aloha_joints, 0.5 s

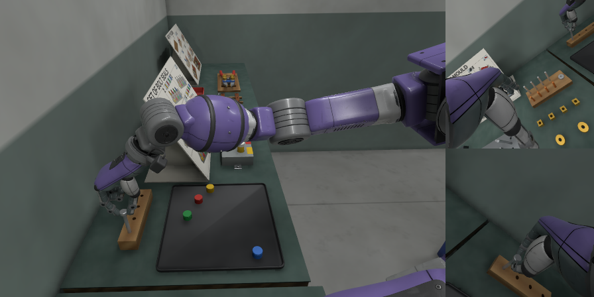R joints 103 10 -47 51 35 -72 23, 743 -88 99, 0 0 -100, 100 10 0, 3, tips 15 34 124, 15 61 125, 6 43 73, -10 40 65. L joints 132 76 -74 137 78 -88 60, 430 238 232, 0 0 -100, -100 0 0, 96, tips 15 12 123, 21 -106 124, 4 -106 125, -13 -107 122. Torso joints 350. Base. Camera 528 326 516, 0 -84 -54, -100 1 -1
[2.303, 1.321, -1.285, 2.382, 1.368, -1.535, 1.049, 1.00, 0.015, 0.012, 0.123, 0.021, -0.106, 0.124, 0.004, -0.106, 0.125, -0.013, -0.107, 0.122, 1.799, 0.175, -0.813, 0.898, 0.613, -1.253, 0.393, 0.03, 0.015, 0.034, 0.124, 0.015, 0.061, 0.125, 0.006, 0.043, 0.073, -0.010, 0.040, 0.065, 0.350, 0.000, 0.000, 0.000]

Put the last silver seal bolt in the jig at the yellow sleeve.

[2.303, 1.321, -1.286, 2.383, 1.368, -1.535, 1.050, 1.00, 0.015, 0.012, 0.123, 0.021, -0.106, 0.124, 0.004, -0.106, 0.125, -0.013, -0.107, 0.122, 1.770, 0.334, -0.806, 1.226, 0.672, -1.436, 0.481, 0.00, 0.016, 0.046, 0.121, 0.017, 0.052, 0.122, 0.006, 0.043, 0.068, -0.010, 0.040, 0.059, 0.350, 0.000, 0.000, 0.000]
